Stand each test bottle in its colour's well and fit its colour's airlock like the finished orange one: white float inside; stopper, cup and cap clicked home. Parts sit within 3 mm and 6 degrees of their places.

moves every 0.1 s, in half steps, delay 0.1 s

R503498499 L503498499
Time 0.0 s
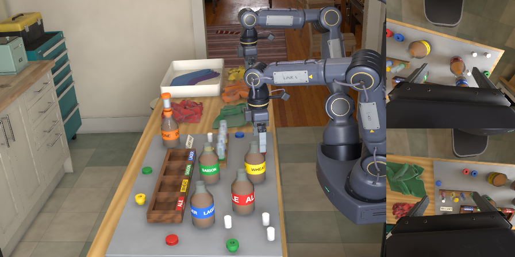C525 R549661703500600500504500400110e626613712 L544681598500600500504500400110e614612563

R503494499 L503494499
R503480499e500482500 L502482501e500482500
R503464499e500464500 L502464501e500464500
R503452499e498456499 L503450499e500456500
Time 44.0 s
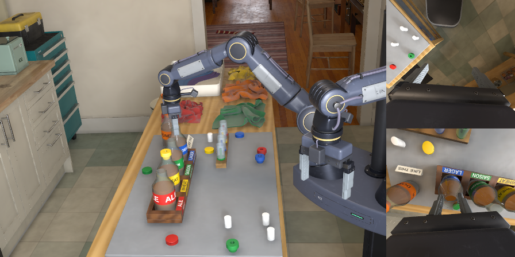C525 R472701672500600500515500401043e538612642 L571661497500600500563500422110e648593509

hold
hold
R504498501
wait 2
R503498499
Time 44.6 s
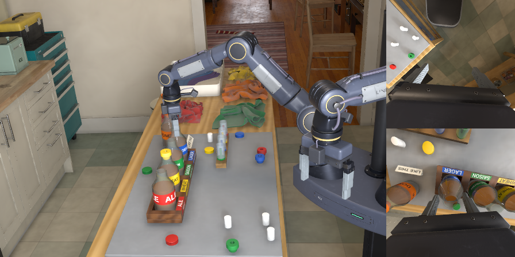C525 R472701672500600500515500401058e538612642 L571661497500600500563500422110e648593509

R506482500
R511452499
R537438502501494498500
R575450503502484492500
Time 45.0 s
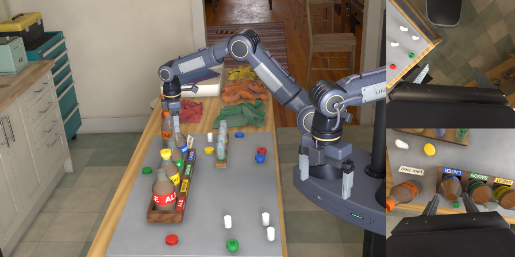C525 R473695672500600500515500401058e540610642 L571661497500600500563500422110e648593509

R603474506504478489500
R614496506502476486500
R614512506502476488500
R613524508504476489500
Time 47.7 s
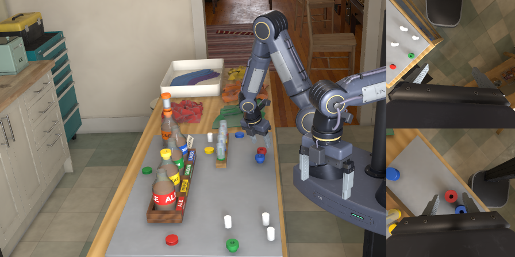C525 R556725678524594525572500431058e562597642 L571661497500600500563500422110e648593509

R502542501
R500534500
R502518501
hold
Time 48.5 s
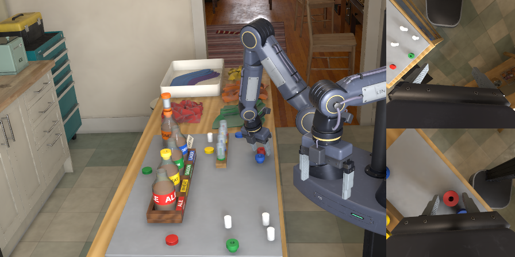C525 R556734678524594525572500431058e551603644 L571661497500600500563500422110e648593509

hold
hold
hold
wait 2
R499466497
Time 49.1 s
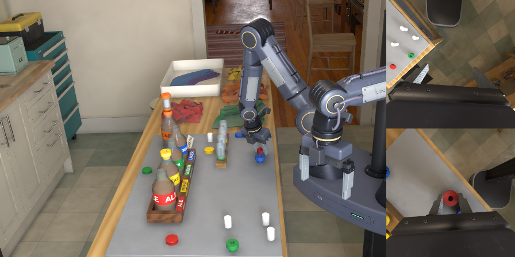C525 R556734678524594525572500431036e551603644 L571661497500600500563500422110e648593509

R494434494500496500500
R480414479499492502500
R464412463500490500500
R449422450500488500500
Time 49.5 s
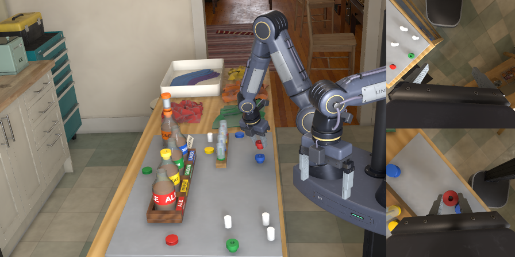C525 R553722676523594525574500433036e565595641 L571661497500600500563500422110e648593509

R437432441500488500500
R433446436500488500500
R426454431500488500500
R426462431500488500500
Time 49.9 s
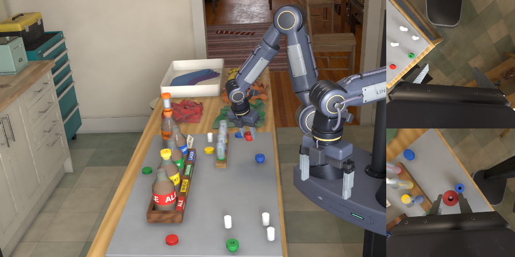C525 R541707664520594528580501440036e577591640 L571661497500600500563500422110e648593509

R423466426498488499500
R423468426498488499500
R424472429500488500500
R423474426499486502500
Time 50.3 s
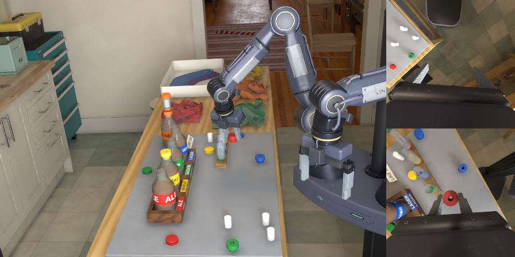C525 R524700648518594529585500447036e571593639 L571661497500600500563500422110e648593509

R425474427499488502500
R423474426500488500500
R424478429500488500500
R421478426500486500500
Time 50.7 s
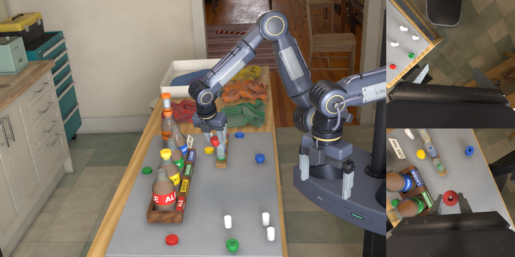C525 R507694633516594531589500455036e560596635 L571661497500600500563500422110e648593509

R423480426499488502500
R423482426499488502500
R421482426500488500500e437536462
R421486426500486500500
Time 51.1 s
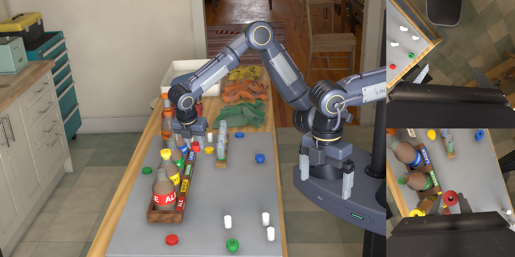C525 R490690616513594532593500463036e547601627 L571661497500600500563500422110e648593509

R423490426499488502500
R422494424499488502500
R426498430499488502500
R439504442
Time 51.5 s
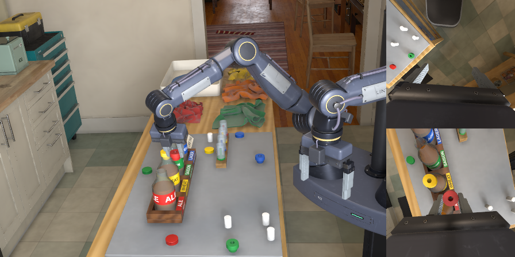C525 R473688600510594533596500472036e533611617 L571661497500600500563500422110e648592509

R457506458
R480504479
R494500494
R500498500
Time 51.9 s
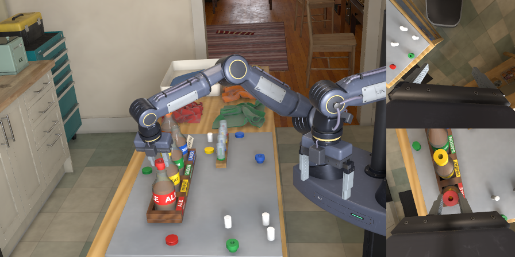C525 R463690590509594533597500475036e526620608 L571661496500600500563500422110e648592509

R502498501500498500500
hold
R502498501500500500500
hold
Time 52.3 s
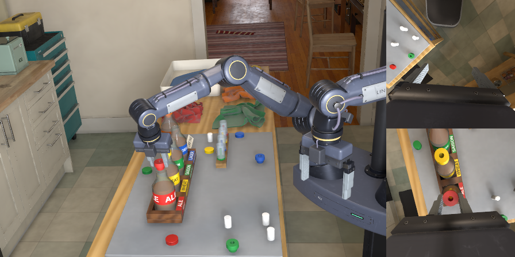C525 R462689590508594533597500476036e526620608 L571661497500600500563500422110e648592509

R504500501
R504504501
R504510501
R504518501
R504522499
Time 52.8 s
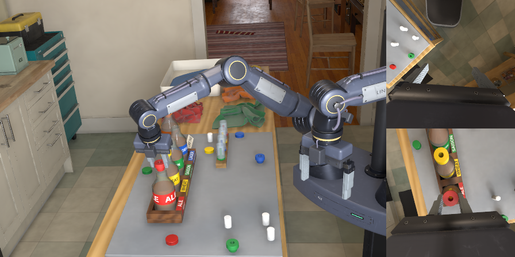C525 R462691590508594533597500476036e526621608 L571661497500600500563500422110e648592509

R502524501
R502524501
R501524503
R499532502
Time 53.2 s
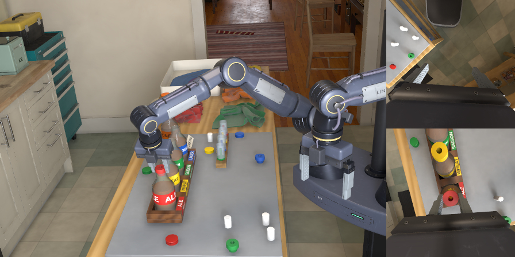C525 R462695590508594533597500476036e525622608 L571661496500600500563500422110e648592509

R499534502
hold
hold
hold
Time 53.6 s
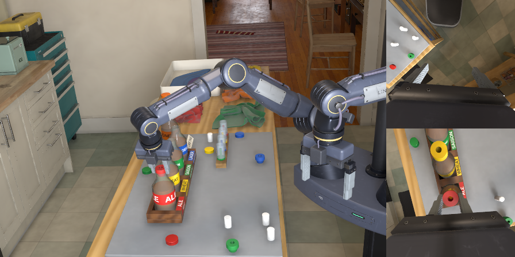C525 R462696590508594534597500476037e524623607 L571661496500600500563500422110e648592509

R501512503
R501500503
R501496503
hold
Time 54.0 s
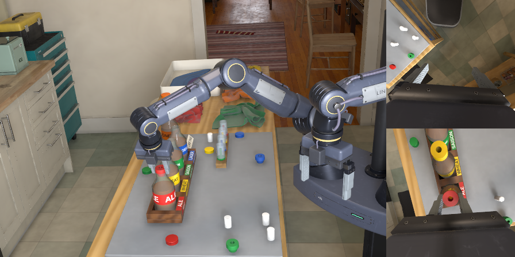C525 R462696590508594533597500476036e524622607 L571661496500600500563500422110e648593509

hold
R504496501
R504496501500500500521
R502498501
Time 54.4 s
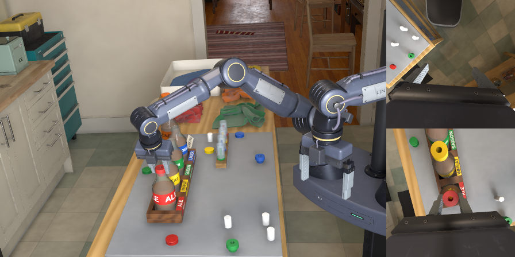C525 R462696590508594533597500476036e525622608 L571661497500600500563500422110e648592509

R502500501
hold
hold
hold
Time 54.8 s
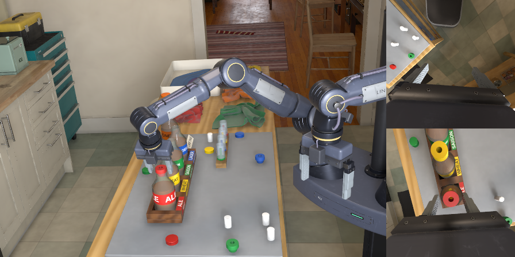C525 R462696590509594533597500476057e525622607 L571661497500600500563500422110e648592509

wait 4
R504500499
hold
hold
hold
R505468497
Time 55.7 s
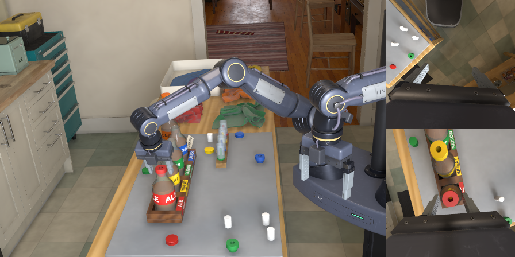C525 R463696590509594533597500476057e525622607 L571661497500600500563500422110e648592509

R511440491497502501500
R533438469493506502500
R558460445491508503500
R571490431489508503500
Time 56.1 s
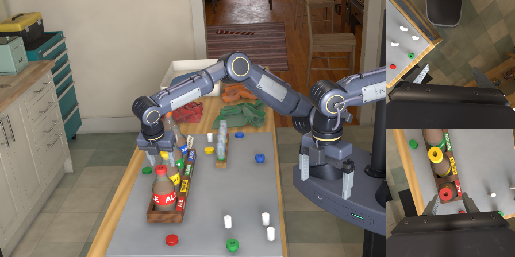C525 R467687586509595530596500473057e528618608 L571661497500600500563500422110e648592509

R574514428488508504500
R574532428488510504500
R571540431488510504500
R566548433489510503500
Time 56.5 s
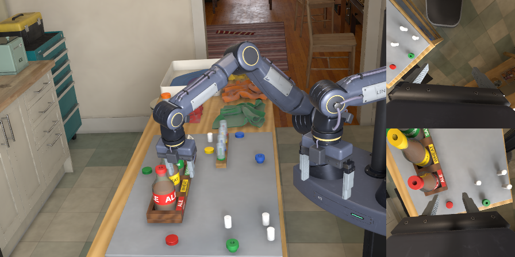C525 R482690570507597521594501467057e534611608 L571661496500600500563500422110e648592509

R565552435489510503500e503500490
R563556436488508504500
R562558440488508504500
R560560440488510504500
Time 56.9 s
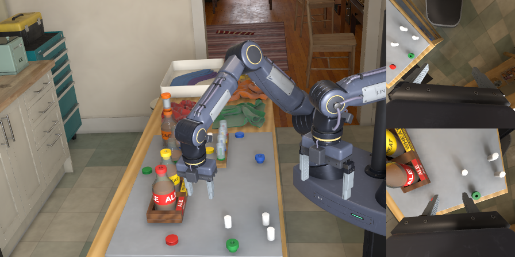C525 R496702556505599513592501460057e536610605 L571661496500600500563500422110e648593509

R557562441488510504500
R559568442487508506500
R556568445487508506500
R549562453490506505500
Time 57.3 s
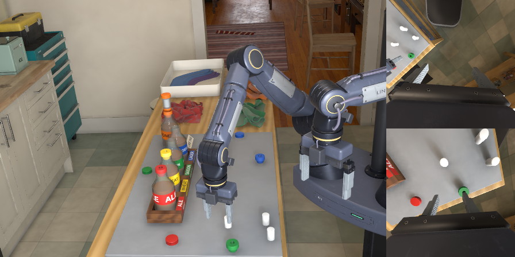C525 R508717544502600504589500454057e536611599 L571661496500600500563500422110e648593509

R538550462493504502500
R524528478
R511510493
hold
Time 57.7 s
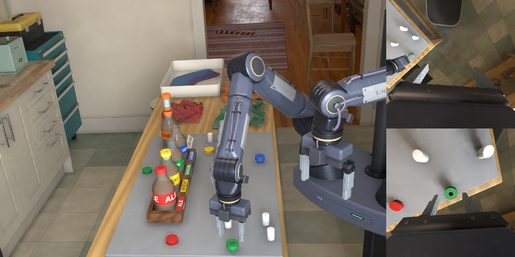C525 R515726537500600500587500452057e536614591 L571661496500600500563500422110e648593509

R502500501
hold
hold
R501516503499502502500
R499534502
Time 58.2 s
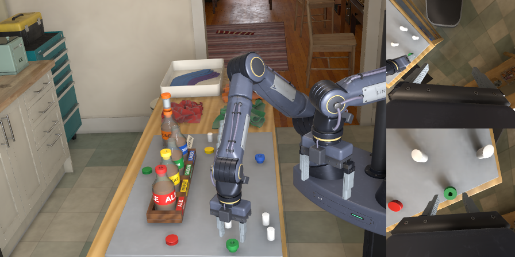C525 R515726536500600500587500452057e536615591 L571661496500600500563500422110e648593509

R500538500
R500530500
R501516503
hold
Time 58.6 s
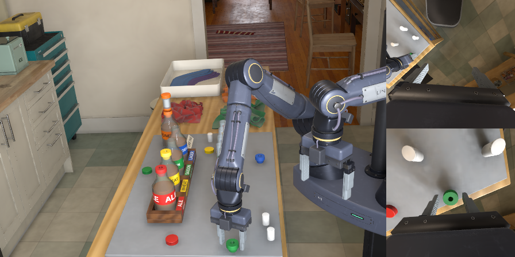C525 R515734536500600500587500451057e534618588 L571661496500600500563500422110e648593509

hold
R502498501500500500463
hold
hold
hold
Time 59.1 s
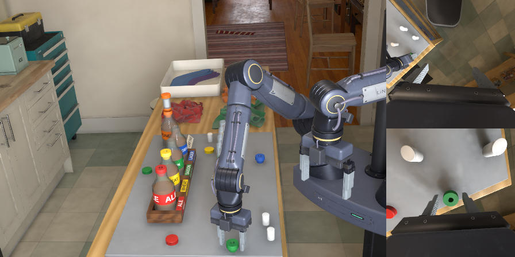C525 R515734537500600500587500451053e534618588 L571661496500600500563500422110e648593509

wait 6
R501498503
hold
hold
hold
R496470511500502500500
